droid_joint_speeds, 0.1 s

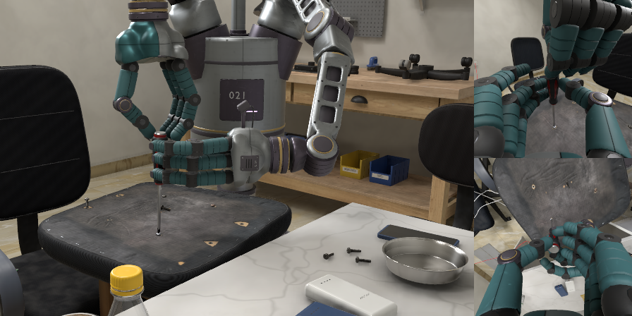R joints 27 59 40 74 -59 66 -85, 822 -253 211, 1 4 -100, -39 92 3, 22, tips 0 -14 227, 37 36 234, 0 36 235, -37 34 234. L joints 9 101 16 33 55 75 -41, 839 -233 154, -1 -100 0, -100 1 0, 24, tips 0 27 231, 37 -65 235, 0 -25 233, -37 -21 237. Torso joints 175. Camera 2074 -178 461, -97 8 -25, 8 100 1

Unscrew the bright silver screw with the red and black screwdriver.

[0.00, 0.00, 0.00, 0.00, 0.00, 0.00, 0.00, 0.78, 0.000, -0.049, 0.010, 0.000, -0.011, 0.000, 0.000, -0.009, 0.000, 0.000, -0.012, 0.000, 0.00, -0.01, 0.00, 0.01, 0.00, 0.00, -0.01, 0.95, 0.000, 0.000, 0.000, 0.000, 0.000, 0.000, 0.000, 0.000, 0.000, 0.000, 0.000, 0.000, 0.000]
